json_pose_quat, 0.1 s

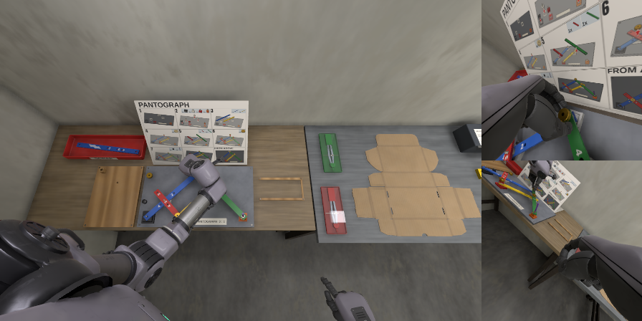R 251 -270 166, 0 0 -100, 70 71 0, 0, tips 33 78 95, 26 110 121, 5 40 64, -11 37 59, -27 36 54. L 366 366 48, 0 -1 -100, -13 -99 1, 29, tips 15 -25 124, 22 -68 125, 5 -68 125, -11 -40 66, -27 -38 59. Base. Head 35 68. Camera 207 33 939, 31 22 -93, 57 -82 0
{"right": {"position": [0.251, -0.270, 0.166], "rotation": [0.000, -0.380, -0.925, 0.000], "gripper": 0.000, "thumb": [0.033, 0.078, 0.095], "index": [0.026, 0.110, 0.121], "middle": [0.005, 0.040, 0.064], "ring": [-0.011, 0.037, 0.059], "little": [-0.027, 0.036, 0.054]}, "left": {"position": [0.366, 0.366, 0.048], "rotation": [0.004, 0.998, -0.064, 0.002], "gripper": 0.029, "thumb": [0.015, -0.025, 0.124], "index": [0.022, -0.068, 0.125], "middle": [0.005, -0.068, 0.125], "ring": [-0.011, -0.040, 0.066], "little": [-0.027, -0.038, 0.059]}, "base": [0.000, 0.000, 0.000], "head": [0.611, 1.185]}

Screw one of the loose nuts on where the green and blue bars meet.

{"right": {"thumb": [0.033, 0.078, 0.094], "middle": [0.005, 0.040, 0.065]}, "left": {"position": [0.366, 0.367, 0.049], "rotation": [0.001, 0.981, 0.195, -0.001], "index": [0.022, -0.069, 0.125], "ring": [-0.012, -0.040, 0.066], "little": [-0.027, -0.038, 0.060]}}
